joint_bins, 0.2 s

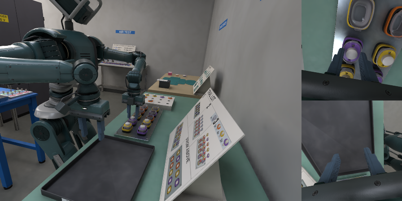R joints 107 103 -110 130 -90 86 -51, 282 -395 131, 2 11 -99, -98 21 0, 50. L joints 85 3 -102 93 -95 77 -12, 370 -69 59, 0 -1 -100, 97 -22 0, 32. Torso joints 439. Base. Camera 468 -856 414, -1 95 -31, 100 3 7

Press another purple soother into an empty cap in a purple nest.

128 128 128 128 128 128 128 117 128 128 128 128 128 128 129 74 128 128 128 128
